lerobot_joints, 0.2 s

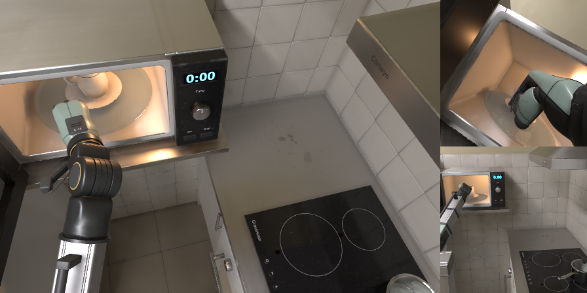R joints 21 118 105 101 43 -52 -35, 757 -132 452, 62 18 -76, 76 11 65, 0, tips 21 44 80, 17 48 125, 6 44 75, -10 40 66. Torso joints 652. Camera 244 -291 1045, 52 -22 -83, -27 -96 8
{"j1.pos": 21.2, "j2.pos": 117.7, "j3.pos": 105.4, "j4.pos": 100.8, "j5.pos": 43.2, "j6.pos": -51.8, "j7.pos": -34.6, "grip.pos": 0, "thumb_x.pos": 21.0, "thumb_y.pos": 44.2, "thumb_z.pos": 80.1, "index_x.pos": 17.4, "index_y.pos": 48.3, "index_z.pos": 124.7, "middle_x.pos": 6.2, "middle_y.pos": 43.6, "middle_z.pos": 74.6, "ring_x.pos": -9.8, "ring_y.pos": 40.0, "ring_z.pos": 66.1, "t1.pos": 652.1}

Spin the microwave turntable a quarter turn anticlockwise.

{"j1.pos": 16.8, "j2.pos": 115.2, "j3.pos": 123.6, "j4.pos": 119.1, "j5.pos": 39.4, "j6.pos": -51.3, "j7.pos": -35.9, "grip.pos": 0, "thumb_x.pos": 21.0, "thumb_y.pos": 44.1, "thumb_z.pos": 80.0, "index_x.pos": 17.6, "index_y.pos": 47.8, "index_z.pos": 124.5, "middle_x.pos": 6.1, "middle_y.pos": 43.7, "middle_z.pos": 74.7, "ring_x.pos": -9.8, "ring_y.pos": 40.0, "ring_z.pos": 66.0, "t1.pos": 652.0}
